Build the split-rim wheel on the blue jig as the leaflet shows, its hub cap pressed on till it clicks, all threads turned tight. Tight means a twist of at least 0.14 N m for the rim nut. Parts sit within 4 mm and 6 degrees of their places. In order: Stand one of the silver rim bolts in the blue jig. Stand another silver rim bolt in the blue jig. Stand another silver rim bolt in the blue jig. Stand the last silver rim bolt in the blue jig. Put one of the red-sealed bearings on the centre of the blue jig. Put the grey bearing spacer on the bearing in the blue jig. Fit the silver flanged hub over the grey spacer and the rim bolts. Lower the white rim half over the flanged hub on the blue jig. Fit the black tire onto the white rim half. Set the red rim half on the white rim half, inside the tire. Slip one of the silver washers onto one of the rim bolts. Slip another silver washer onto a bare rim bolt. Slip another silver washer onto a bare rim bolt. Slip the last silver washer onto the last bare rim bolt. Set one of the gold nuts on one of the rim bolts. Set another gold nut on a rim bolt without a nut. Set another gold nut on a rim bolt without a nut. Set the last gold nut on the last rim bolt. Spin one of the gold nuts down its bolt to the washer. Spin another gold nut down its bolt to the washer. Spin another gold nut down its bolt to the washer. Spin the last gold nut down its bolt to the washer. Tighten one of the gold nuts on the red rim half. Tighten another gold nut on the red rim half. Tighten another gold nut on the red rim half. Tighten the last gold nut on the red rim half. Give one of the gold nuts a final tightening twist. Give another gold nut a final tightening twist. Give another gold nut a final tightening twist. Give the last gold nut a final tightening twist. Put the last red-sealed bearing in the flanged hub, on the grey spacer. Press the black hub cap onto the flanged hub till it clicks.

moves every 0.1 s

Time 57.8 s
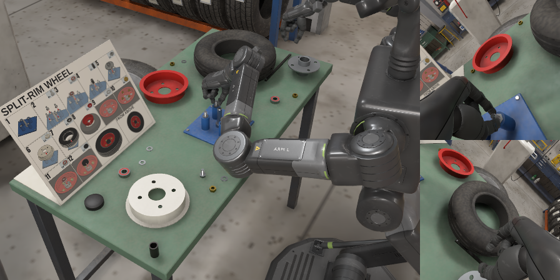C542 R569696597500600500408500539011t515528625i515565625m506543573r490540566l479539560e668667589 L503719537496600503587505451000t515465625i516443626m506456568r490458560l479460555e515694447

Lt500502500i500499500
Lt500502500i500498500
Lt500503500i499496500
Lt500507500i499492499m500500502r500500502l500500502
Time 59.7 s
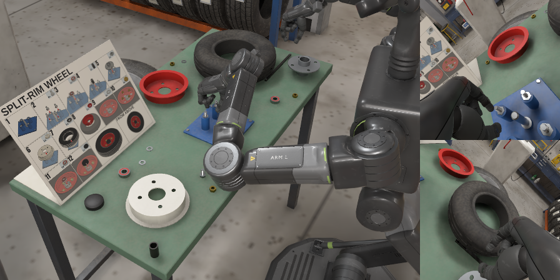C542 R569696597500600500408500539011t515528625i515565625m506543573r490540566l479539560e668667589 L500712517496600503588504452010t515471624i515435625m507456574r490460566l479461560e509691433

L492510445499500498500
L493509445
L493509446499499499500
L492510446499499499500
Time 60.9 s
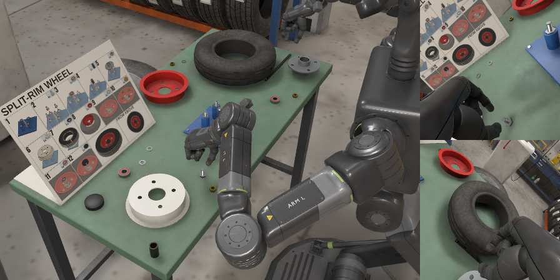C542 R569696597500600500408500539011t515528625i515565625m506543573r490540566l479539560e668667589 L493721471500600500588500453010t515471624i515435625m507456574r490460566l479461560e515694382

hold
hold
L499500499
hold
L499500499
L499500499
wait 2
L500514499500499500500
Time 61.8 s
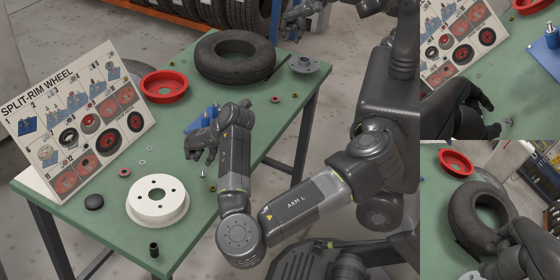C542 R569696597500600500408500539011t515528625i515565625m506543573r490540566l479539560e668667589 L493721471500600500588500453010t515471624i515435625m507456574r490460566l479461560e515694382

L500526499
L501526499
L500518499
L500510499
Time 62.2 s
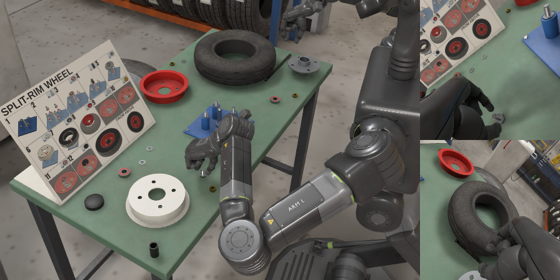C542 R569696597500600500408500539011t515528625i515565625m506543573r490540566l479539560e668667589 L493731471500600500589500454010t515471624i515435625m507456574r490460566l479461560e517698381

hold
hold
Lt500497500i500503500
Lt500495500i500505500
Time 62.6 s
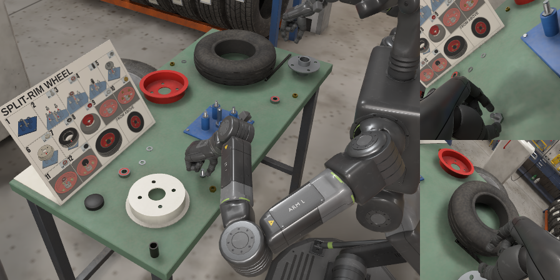C542 R569696597500600500408500539011t515528625i515565625m506543573r490540566l479539560e668667589 L493731471500600500589500454008t515470625i515437626m507456574r490460566l479461560e517699381

Lt500495500i500505500
Lt500495500i501505500
Lt500495500i501505500
Lt500495500i501505500
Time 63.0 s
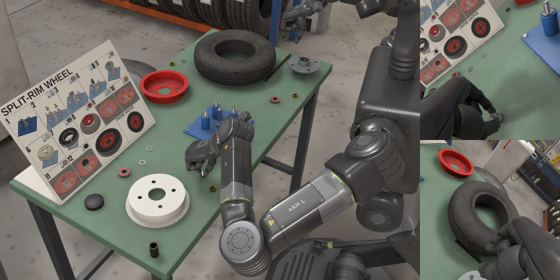C542 R569696597500600500408500539011t515528625i515565625m506543573r490540566l479539560e668667589 L493731471500600500589500454001t515465625i516442626m507456574r490460566l479461560e517699381

Lt500499500i500502500
Lt501495498i501506498m500500499r500500499l500500499
Lm500500497r500500497l501500497
Lt501492498i501507498
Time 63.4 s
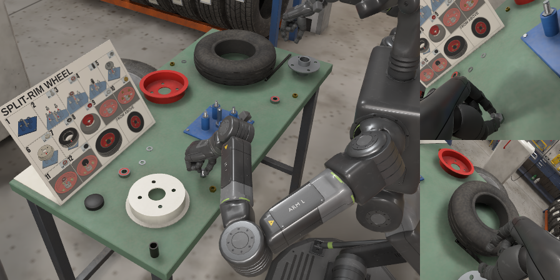C542 R569696597500600500408500539011t515528625i515565625m506543573r490540566l479539560e668667589 L493731471500600500589500454000t515464624i516444626m507456572r491460564l479461558e517699381

Lm500500497r500500497l501500497
Lm500500497r500500497
Li501507498m500500497l500499498
Lm500500497r499499498
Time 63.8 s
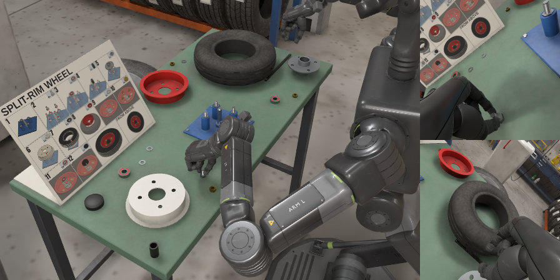C542 R569696597500600500408500539011t515528625i515565625m506543573r490540566l479539560e668667589 L493731471500600500589500454000t515463625i516444626m507456568r491460561l479460555e517699381

L501492504l500499499
L504478511l500499499
L509471525500501500500
L514475539500502500500r500499499e482494546
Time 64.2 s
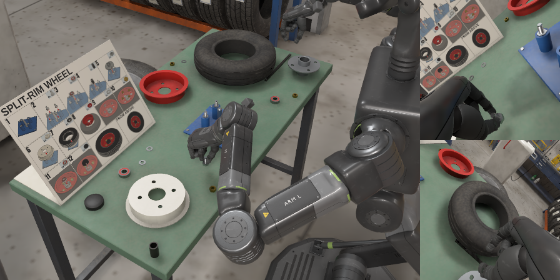C542 R569696597500600500408500539011t515528625i515565625m506543573r490540566l479539560e668667589 L496723478500600500588500453000t515463625i516444626m507456567r490459560l479459554e514698388

L517481549e483495556
L517484551500502500500
L518484550
L519484550500502500500
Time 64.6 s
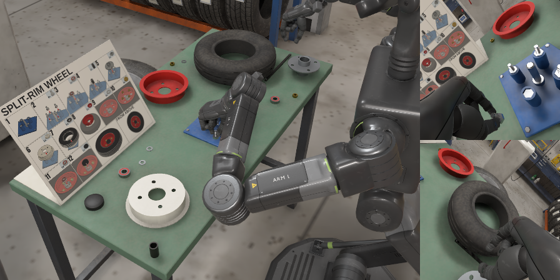C542 R569696597500600500408500539011t515528625i515565625m506543573r490540566l479539560e668667589 L503716500500600500587500451000t515463625i516444626m507456567r490459559l479459554e508696412

L517488546
L514496538500501500500
L509501525
L504501511501501500500
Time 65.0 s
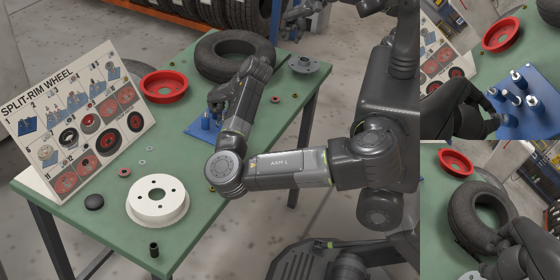C542 R569696597500600500408500539011t515528625i515565625m506543573r490540566l479539560e668667589 L508715514500600499587499450000t515463625i516444626m507456567r490459559l479459554e509694429

hold
hold
hold
hold
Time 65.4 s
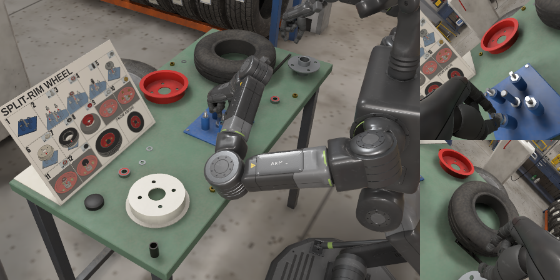C542 R569696597500600500408500539011t515528625i515565625m506543573r490540566l479539560e668667589 L508715514500600500586500449000t515463625i516444626m507456567r490459559l479459554e509694430

L500501498501499501500
L500504497502499502500
L500505497502499502500e500501496
L500505498501499501500
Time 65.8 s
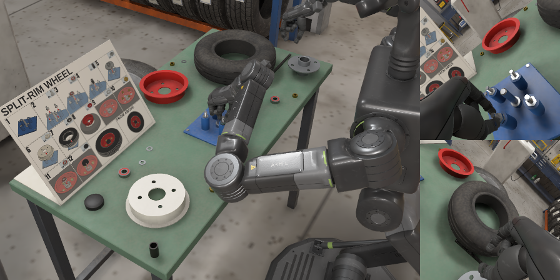C542 R569696597500600500408500539011t515528625i515565625m506543573r490540566l479539560e668667589 L508717514498600502587503451000t515463625i516444626m507456567r490459559l479459554e509695428

L500505499
L500506499
L500504499
hold
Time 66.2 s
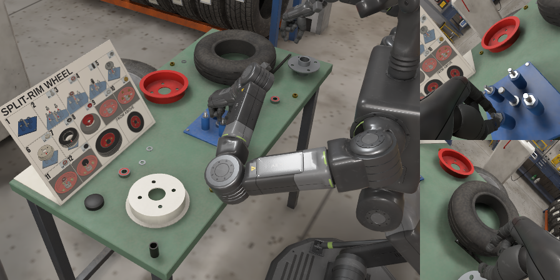C542 R569696597500600500408500539011t515528625i515565625m506543573r490540566l479539560e668667589 L508719514498600502587503451000t515463625i516444626m507456567r490459559l479459554e510696428

L500499499
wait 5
Lt500494498i501506498
Lt500498499i500502499
Lt500501500i500499500
Lt500501500i500499500
Lt500502500i500498500
Lt500502500i500498500
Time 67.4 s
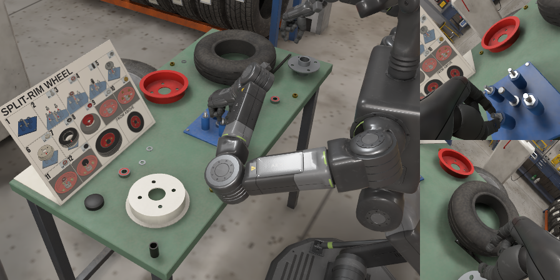C542 R569696597500600500408500539011t515528625i515565625m506543573r490540566l479539560e668667589 L508719514498600502587503451001t515465625i516442626m507456567r490459559l479459554e510696428

Lt500505500i499495500m500500501r500500501l500500501
Lt500506500i499493500m500500502r500500502l500501502
Lt500504500l500501504
Lm500500502r500500502l501502503
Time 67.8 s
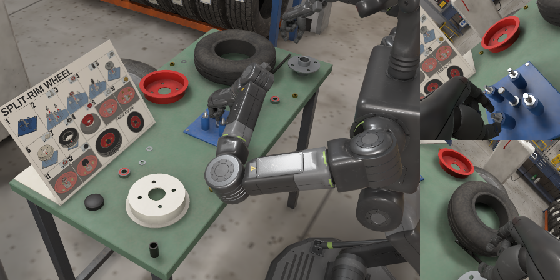C542 R569696597500600500408500539011t515528625i515565625m506543573r490540566l479539560e668667589 L508719514498600502587503451010t515471625i515436626m507456568r490459561l478460556e510696428

Lm500500502r500500502l501501503
Li500500499m499500502r500500502
Lm499500502r500500502
Lm500500502r500500502l500500501
Lm500500502
Lm500500502r500500501
Lm500500502r500501501
hold
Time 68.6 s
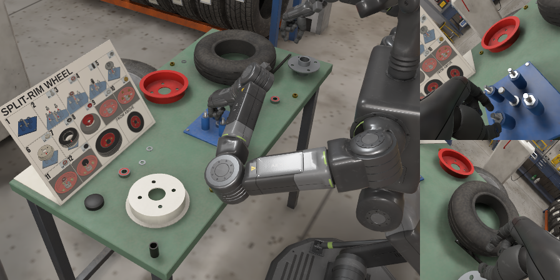C542 R569696597500600500408500539011t515528625i515565625m506543573r490540566l479539560e668667589 L508719514498600502587503451011t515471625i515435625m506456574r490459565l479461560e510696428

hold
L487494491501500500500t500501500i499499501
L473491483502500499500t500503500i499498501
L461495476502499498500i500498500
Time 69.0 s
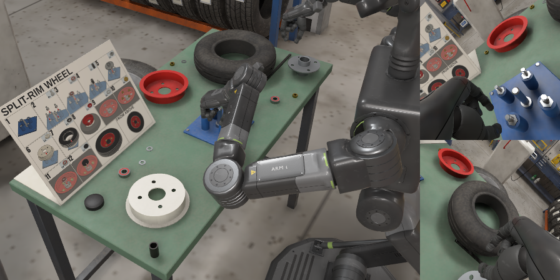C542 R569696597500600500408500539011t515528625i515565625m506543573r490540566l479539560e668667589 L501717510499600504587503451013t515473625i515433626m506456574r490460566l479461560e509695423

L456501473502499498500t500501500
L452504471502499498500t500502500i500498500
L453504472503500498500
L453504472503500499500t501504500i500496500e501496470
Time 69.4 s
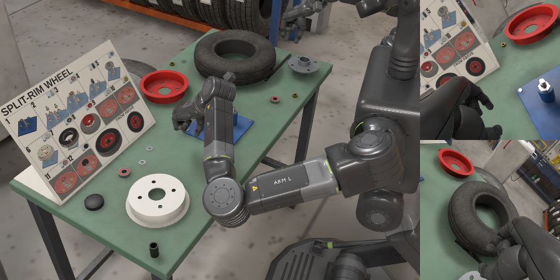C542 R569696597500600500408500539011t515528625i515565625m506543573r490540566l479539560e668667589 L481719498502600507588502452016t515475625i515431626m506456574r490460566l479461560e508695409

L453504472503499499500t500501500i500499500
L453504472503499499500t500504500i500496500
L453505472502499498500t500501500i500499500
L453504472502499498500t500505500i500495500
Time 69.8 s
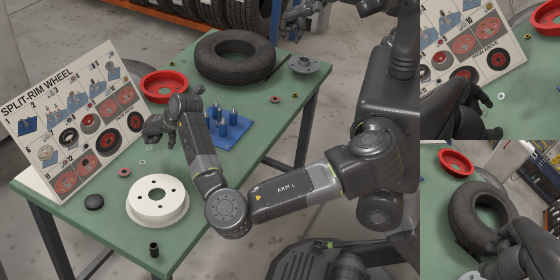C542 R569696597500600500408500539011t515528625i515565625m506543573r490540566l479539560e668667589 L461721487505599510588500453021t515478625i515428626m506456574r490460566l479461560e509694400

L452503471503499499500t500501500i500499500
L453504471503500499500t500505500i500495500
L454504472502500499500t500501500i500499500
L461503476502499499500t500504500i500496500
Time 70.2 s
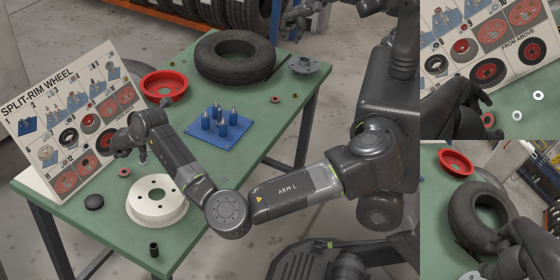C542 R569696597500600500408500539011t515528625i515565625m506543573r490540566l479539560e668667589 L442723476507599513588500453026t515482625i515424626m506456574r490460566l479461560e509692398

L470502482502499499500
L483501489
hold
hold
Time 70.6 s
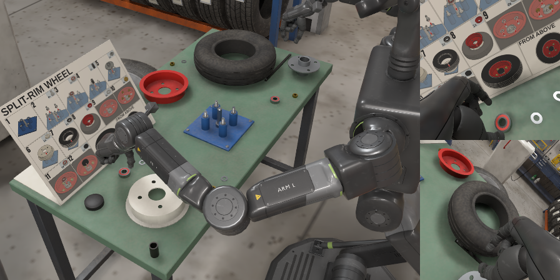C542 R569696597500600500408500539011t515528625i515565625m506543573r490540566l479539560e668667589 L436723473508599514589500454030t515484625i515422626m506456574r490460566l479461560e508691400

hold
hold
hold
L500514499
L501527499e503509498
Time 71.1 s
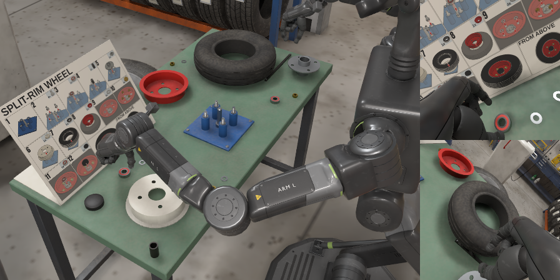C542 R569696597500600500408500539011t515528625i515565625m506543573r490540566l479539560e668667589 L436724473507599514589500454030t515484625i515422626m506456574r490460566l479461560e508692400

L501528499
L500517499500500501500
L500508499
hold
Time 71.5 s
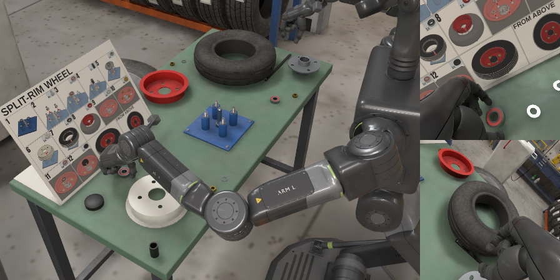C542 R569696597500600500408500539011t515528625i515565625m506543573r490540566l479539560e668667589 L436734473507599514589500454030t515484625i515422626m506456574r490460566l479461560e509695399

hold
Lt501495500i500503500
Lt501493500i500506500
hold
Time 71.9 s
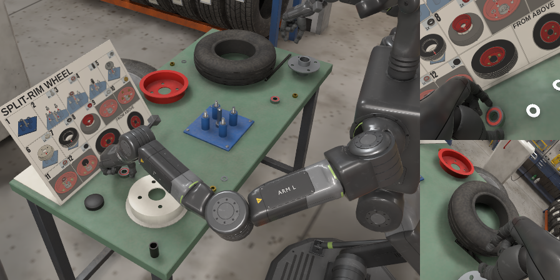C542 R569696597500600500408500539011t515528625i515565625m506543573r490540566l479539560e668667589 L436734472507599514589500454024t515480625i515426626m506456574r490460566l479461560e509695399

Lt500494500i500506500
Lt500495500i500506500
Lt500495500i500506500
Lt500497500i500502500
Lt500494499i500505499
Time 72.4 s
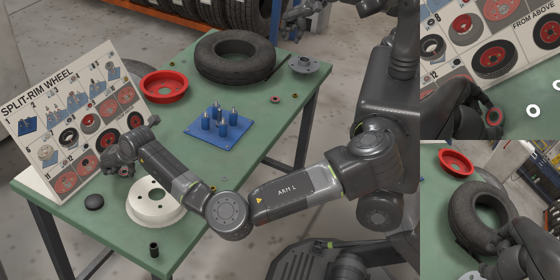C542 R569696597500600500408500539011t515528625i515565625m506543573r490540566l479539560e668667589 L436734472507599514589500454018t515477625i515430626m506456574r490460566l479461560e509695399

Lt500490497i501510497m500500497r500500497l501500497
hold
Lt500489498i501511498m500500497r500500497
Li501510498m500500497r500500497l501500497
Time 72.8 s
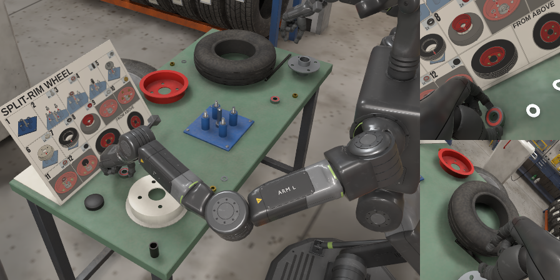C542 R569696597500600500408500539011t515528625i515565625m506543573r490540566l479539560e668667589 L436734472507599514589500454017t515476624i515432625m507456571r490460563l479461557e509695399

Lm500500497
Lm500500497r500500497l500500498
Lm500500497r500499497l500500498
hold
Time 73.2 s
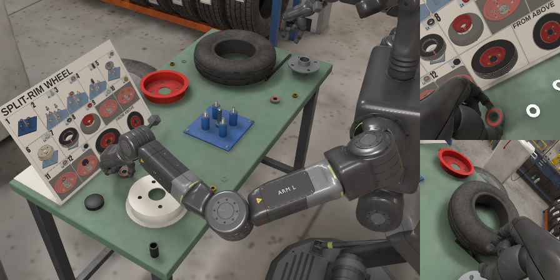C542 R569696597500600500408500539011t515528625i515565625m506543573r490540566l479539560e668667589 L436734472507599514589500454017t515476625i515432626m507456567r490460559l479461554e509695399

L502491501m500500497r500499498l500499498
L505475503
L514466510
L528471519m500499498r499499499l500499499
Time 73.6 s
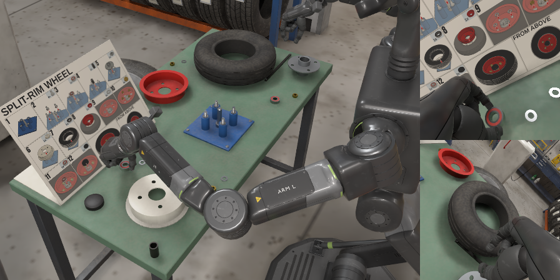C542 R569696597500600500408500539011t515528625i515565625m506543573r490540566l479539560e668667589 L438726475507599514589501454017t515476625i515432626m507456564r491459557l479460552e509692399

L539480528
L542487530
L543490531500499500500r500499499l500499499
L543490531e498500513
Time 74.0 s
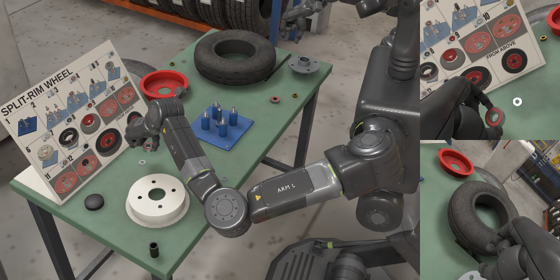C542 R569696597500600500408500539011t515528625i515565625m506543573r490540566l479539560e668667589 L453720485506599514589501454017t515476625i515432626m507455563r490458557l478459551e509693401

L543490532e497498516
L543489532
L543490531500500499500
L543489531
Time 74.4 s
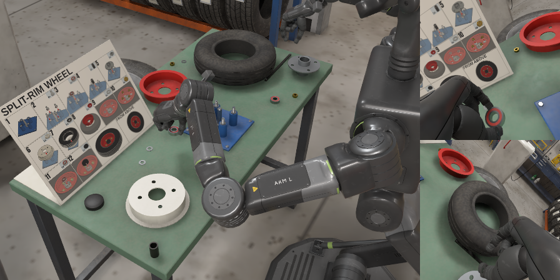C542 R569696597500600500408500539011t515528625i515565625m506543573r490540566l479539560e668667589 L473716501506599514589501455017t515476625i515432626m507455563r490458556l478458551e508693409

L543489531
L543489532500500500500
L543490532500499500500
L543490531e502495537
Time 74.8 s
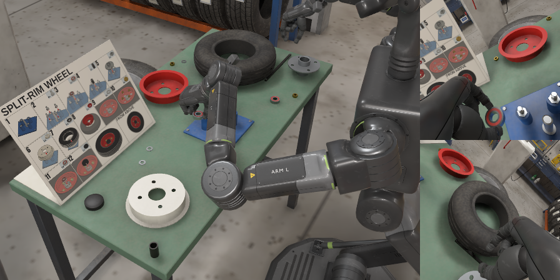C542 R569696597500600500408500539011t515528625i515565625m506543573r490540566l479539560e668667589 L491712514506599514590501456017t515476625i515432626m507455563r490458556l478458551e508693422

L540493528e504495534
L533500523e505499529
L522504515
L510503506
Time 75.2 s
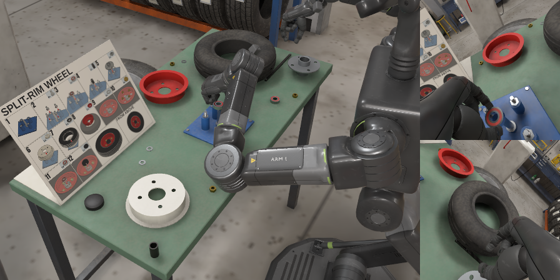C542 R569696597500600500408500539011t515528625i515565625m506543573r490540566l479539560e668667589 L505712525506599514590501456017t515476625i515432626m507455563r490458556l478458551e509693434

hold
hold
L500499499
hold
hold
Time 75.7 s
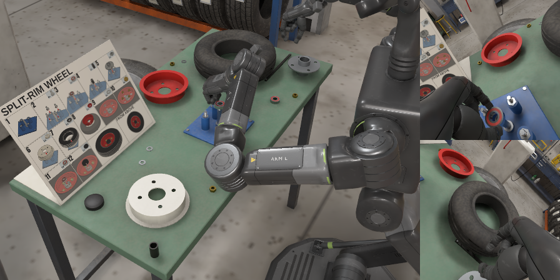C542 R569696597500600500408500539011t515528625i515565625m506543573r490540566l479539560e668667589 L506712525506599514590501456017t515476625i515432626m507455563r490458556l478458551e510693434

hold
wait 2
L500503500501500499500
L500507500
L499511499
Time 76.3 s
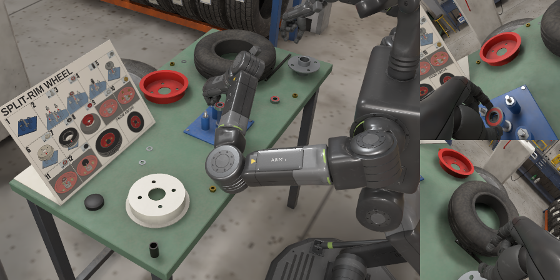C542 R569696597500600500408500539011t515528625i515565625m506543573r490540566l479539560e668667589 L506714525507599515590500456017t515476625i515432626m507455563r490458556l478458551e510694434

L500512499
L500516499
L500520499
L500523499
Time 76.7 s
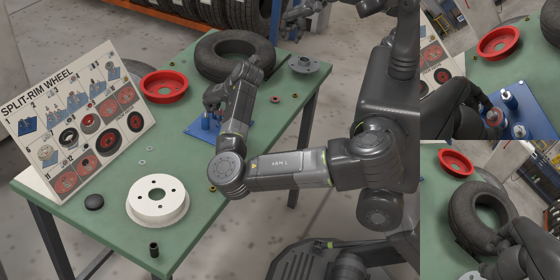C542 R569696597500600500408500539011t515528625i515565625m506543573r490540566l479539560e668667589 L505722525507599515590500456017t515476625i515432626m507455563r490458556l478458551e511698432

L500522499
L500517499
L500511499
L500505499
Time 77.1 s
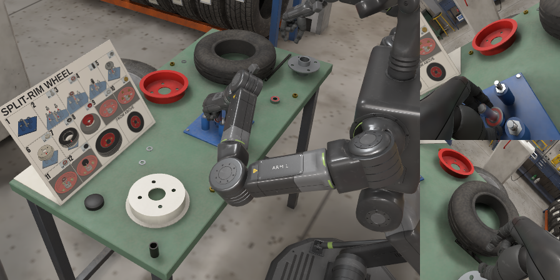C542 R569696597500600500408500539011t515528625i515565625m506543573r490540566l479539560e668667589 L505728525507599515590500456017t515476625i515432626m507455563r490458556l478458551e513702431

hold
hold
L500500499t501494499i501505499
Lt500501500i500501500
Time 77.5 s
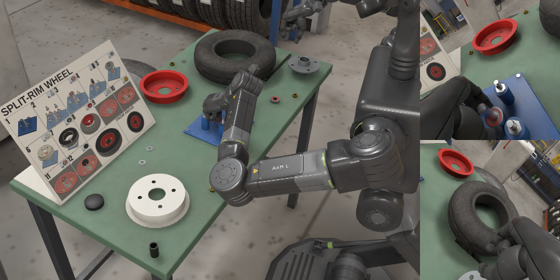C542 R569696597500600500408500539011t515528625i515565625m506543573r490540566l479539560e668667589 L505728525507599515590500456018t515476625i515431626m507455563r490458556l478458551e513702431

Li500499500
Lt500502500i500498500
Lt500502500i500498500
Lt500503500i500497500
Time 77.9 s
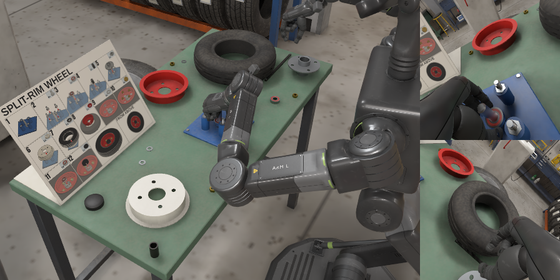C542 R569696597500600500408500539011t515528625i515565625m506543573r490540566l479539560e668667589 L505728525507599515590500456022t514479625i515429626m507455563r490458556l478458551e513702431

Lt500506500i500494500m500501505r500500503l500501503
Lt500504500r500501504
Lm499501510r500502507l501502506
Lm499500509l501501503
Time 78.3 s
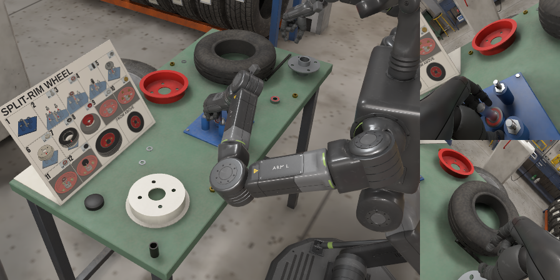C542 R569696597500600500408500539011t515528625i515565625m506543573r490540566l479539560e668667589 L506728526507599515590500456028t514483625i515424626m506457570r490459562l478460556e513702431

Lm500499508r500500504
Lt500499500m500498507r500500502l500500502
Lm500498506r500500502
hold
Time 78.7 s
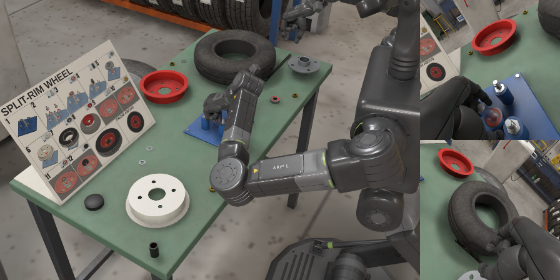C542 R569696597500600500408500539011t515528625i515565625m506543573r490540566l479539560e668667589 L506728526507599515590501455028t514483625i515423626m506457577r490459565l478460558e513702431

Lm500499503r500500501l500500502
Lm500498501
Ll501500501
Lm500498500
Lm500499501
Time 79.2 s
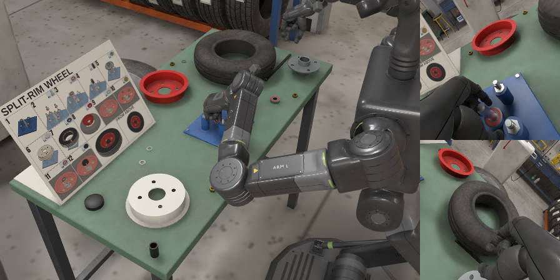C542 R569696597500600500408500539011t515528625i515565625m506543573r490540566l479539560e668667589 L506728526507599515589501455028t514482625i515423626m506455578r490459566l479460559e513702431

L498497498m500499500
L498483498
L498466496i500501499m500500499e493481503
L496457486m500501497
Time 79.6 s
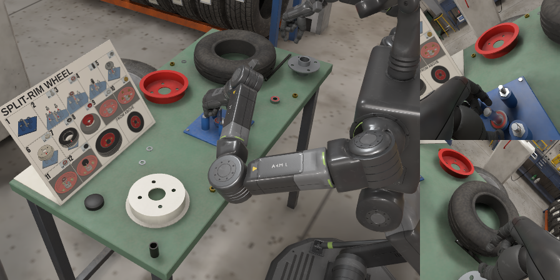C542 R569696597500600500408500539011t515528625i515565625m506543573r490540566l479539560e668667589 L505722525507599515590500456028t514482625i515423626m506455578r490459566l479460559e511699432

L492460473499499500500i500501500
L487476460t501499499
L484491452498499500500i500501500m500501499
L482500447
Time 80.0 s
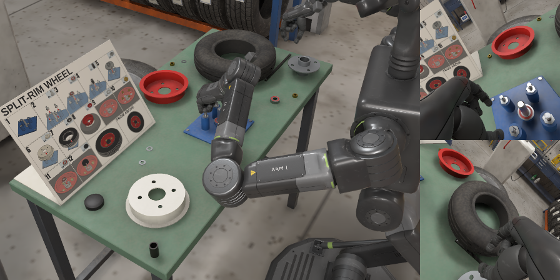C542 R569696597500600500408500539011t515528625i515565625m506543573r490540566l479539560e668667589 L501711513506599514590500457026t515482624i515424625m506456575r490459566l479460559e508694420

L483502447498499501500e500499450
L483503447498499501500t500495500i500505500m500500499l500500499e503497449
L483503448498500501500t500499500i500501500m501500500l500501500e507498449
L483504448498500500500t500496500i500504500m500500499e510497450
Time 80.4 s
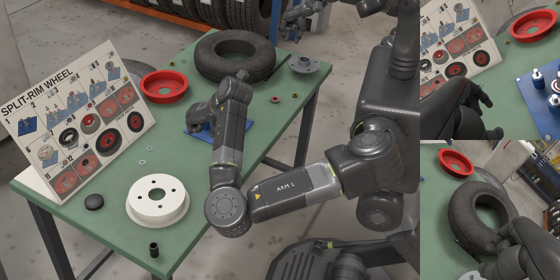C542 R569696597500600500408500539011t515528625i515565625m506543573r490540566l479539560e668667589 L493712488505599511591500458022t515479624i515428625m506457574r490459566l479461559e509694398

L482503448498499501500t500501500i500499500m500500501e513494450
L482503447498499501500
L482503448498499501500i500499500
L483504447498499500500
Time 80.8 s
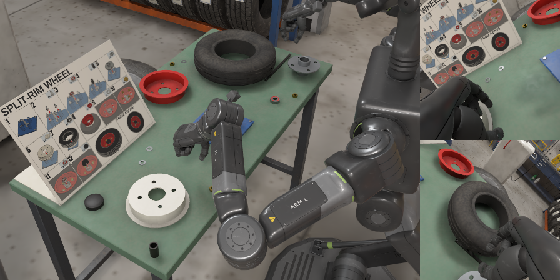C542 R569696597500600500408500539011t515528625i515565625m506543573r490540566l479539560e668667589 L486714469504600509591500459022t515479624i515427625m506457575r490459566l479461559e516691377

L483503448498499500500
L482503448498499501500t500496500i500504500m500500499
L481503447498499501500t500499500i500501500
L482503447498499501500t500495499i500504499
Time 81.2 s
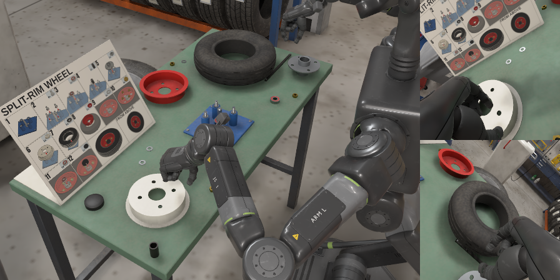C542 R569696597500600500408500539011t515528625i515565625m506543573r490540566l479539560e668667589 L478716445502600506592500460020t515478624i515429625m506457574r490459566l479461559e527686360

L482503448498500501500t500501500i499500500
L482503448498500501500i500499500m500500501
L482504448498499501500t500502501
L482504449498499501500
